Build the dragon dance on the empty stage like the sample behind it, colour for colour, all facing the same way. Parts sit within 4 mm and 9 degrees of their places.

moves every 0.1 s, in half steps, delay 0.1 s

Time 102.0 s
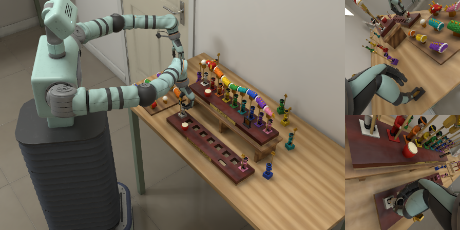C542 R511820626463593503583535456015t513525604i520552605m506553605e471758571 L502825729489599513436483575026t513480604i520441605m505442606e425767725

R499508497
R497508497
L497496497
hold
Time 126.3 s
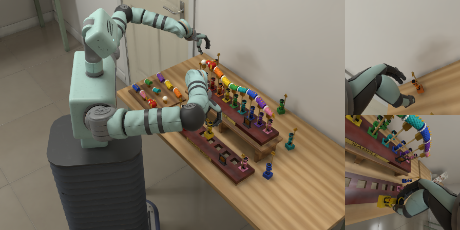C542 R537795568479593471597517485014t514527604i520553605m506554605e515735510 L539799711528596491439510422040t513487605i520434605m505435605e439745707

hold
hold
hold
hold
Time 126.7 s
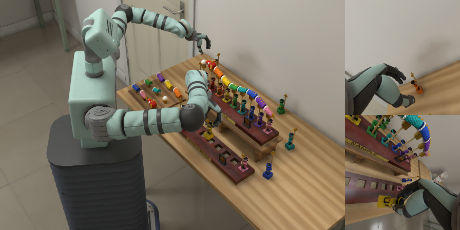C542 R537795567479593472597517485014t514527604i520553605m506554605e515735510 L539799711528596491439510422040t513487605i520434605m505435605e439745707

R496498518 L507494510
R491504538 L521494521
R488532565500498500500 L538514537500498500500
R488562587 L548536553
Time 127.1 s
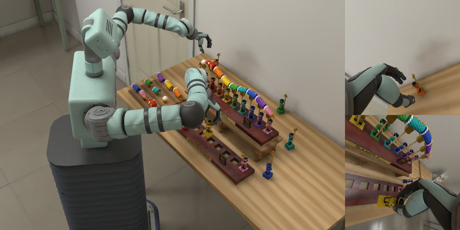C542 R536797574479593471597517485014t514527604i520553605m506554605e515737519 L542799715528596491439510421040t513487605i520434605m505435605e443749707

R487572591500498500500e495566592 L545552550501498498500
R487568580 L535556538501498498500
R488550554503498499500 L519542520501498498500
R490528531 L505526504
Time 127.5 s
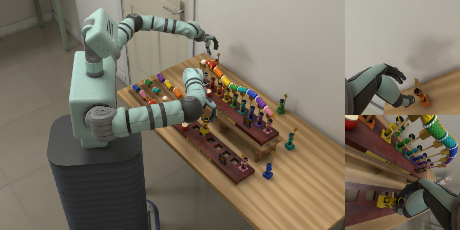C542 R534812593478593470597518486014t514527604i520553605m506554605e513749537 L552811725527596490440509420040t513487605i520434605m505435605e452758704

R493512510 L498510499
R496502498501498498500t499508498i500499500m499492497 L497500497
hold
hold
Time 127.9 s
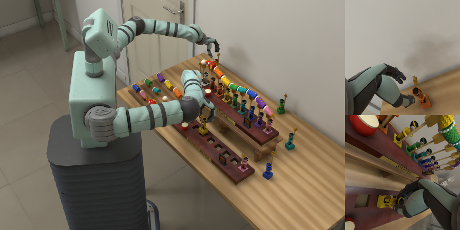C542 R533815595479593470598518487014t514527604i520553605m506554605e513750539 L552814725528596491440510420040t513487605i520434605m505435605e452760703

hold
R498496499
hold
L496494498
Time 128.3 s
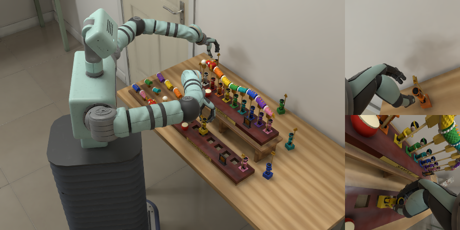C542 R533815596479593470598517487014t513527604i520553605m506554605e513750539 L552814725528596491440510420040t513487605i520434605m505435605e452760703

hold
hold
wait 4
R498498495504500500500
R500502491511500501500
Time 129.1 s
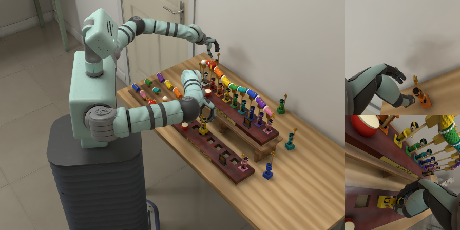C542 R533815596479593471598517487014t513527604i520553605m506554605e513751538 L552814726528596491441510420040t513487605i520434605m505435605e452760703

R501504489517500501500
R500504487517500501500
R500502487515500500500
R499504493506500501500
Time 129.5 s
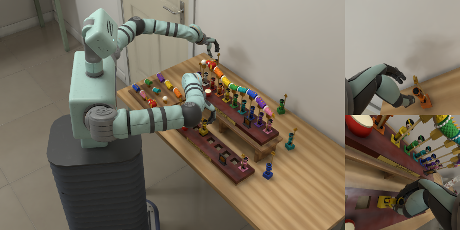C542 R534817594479596482598520490014t513527604i520553605m506554605e515753530 L552814725528596491440510420040t513487605i520434605m505435605e452760703

R499504497496500500500
R498502499489500499500
R497502501487500500500
R499504502488500501500
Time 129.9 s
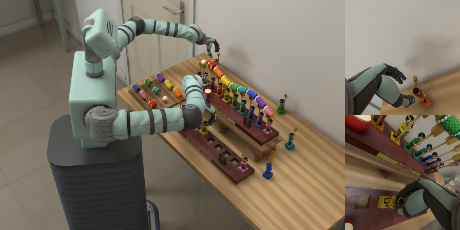C542 R534818594478595478597520489014t513527604i520553605m506554605e514753534 L552814726528596491441510420040t513487605i520434605m505435605e452760703

R498506504493498501500
R498506504493498501500
R498506504493500501500
R500504504493500501500
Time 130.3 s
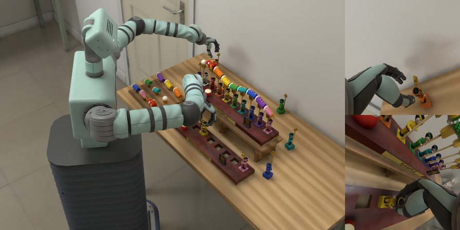C542 R534820595477593472597520488014t513527604i520553605m506554605e513754538 L552814725528596491441510420040t513487605i520434605m505435605e452760703

R498506504
R497508501
R496508498
R497506497
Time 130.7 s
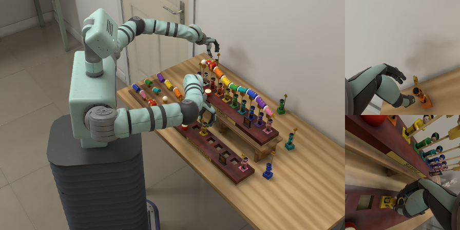C542 R534822596477592469597520488014t513527604i520553605m506554605e512756540 L552814726528596491441510420040t513487605i520434605m505435605e452760703

hold
hold
R498500499m499494498 L507522494t500498500i500501500m500501500
Rt499504499m500497499 L516546490t500493500i500506500m500507500
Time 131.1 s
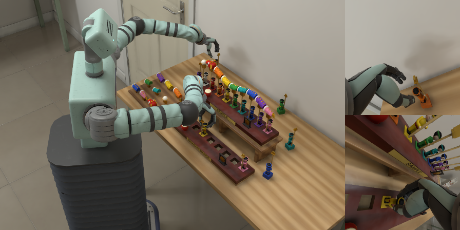C542 R534823596477592469597520488014t513527604i520552605m506554605e512756540 L552815726528596491441510420040t513487605i520434605m505435605e453761703

Rt500499500i500501500m501500500 L516546490503500499500t500487500i500511500m500512500
Rm500501500 L510536492i500511500m500512500
Rt500498500i500503500m500502500 L503518495t500498499i500501500m500501499
R498494499t500498500i500503500m500503500 Lt501494499i500502500m500502499
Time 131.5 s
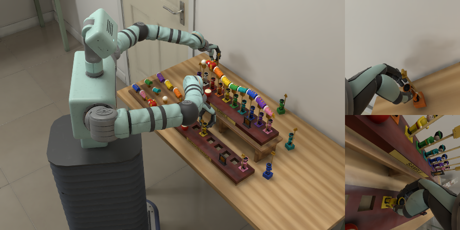C542 R534823596477592469597520488016t513525604i520553605m506555605e512756540 L556825724528596492440511420019t513476605i520445605m505446606e457767700

R501482503t500496500i500505500m500504500 L497496497t501490497i500503499m500504498
R506466507t500490500i500509500m500510500
R516448514503504499500t500490500i500509500 Lt500491498i499505499m500505499
R525434514504508495500i500507500
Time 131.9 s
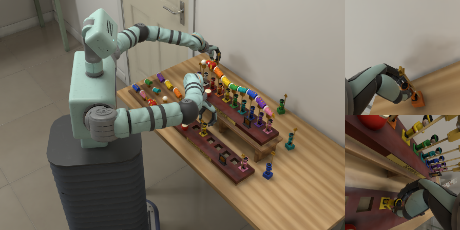C542 R535819598477592470597520487030t513519604i520560605m506562605e512753542 L555825724528596492441511420016t513474604i520444605m505446605e457767700

R544420496508512493500t500496500 Li499505499
R563408474511518490500 L496492498
R573414441510520487500 L495480497
R578428413510520487500e517470431 L492460498
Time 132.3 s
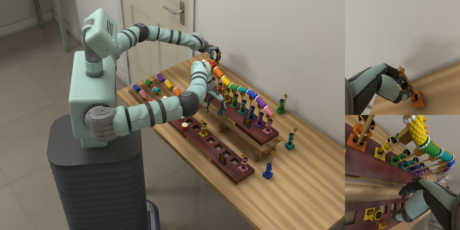C542 R545803597479595477597516479039t513514604i520565605m506566605e512745539 L555825724528596492441511420016t513474604i520445605m505446605e457767700

R576442397510520487500e514484416 L480428500501502503500
R574452389509520486500 L470400499503502503500
R572458388506518487500 L462382496503504503500
R574460389505518489500 L458372491503508503500
